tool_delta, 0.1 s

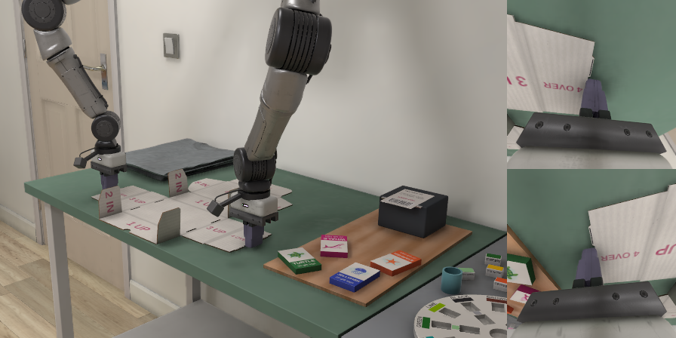R 4 525 1248, 0 100 0, -74 1 68, 0. L -391 525 1613, -1 100 1, -74 -1 68, 0. Base. Camera 1339, 0 28 96, 100 -1 0

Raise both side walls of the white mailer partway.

R500502490499500500501 L500498489501500500505 B500500500
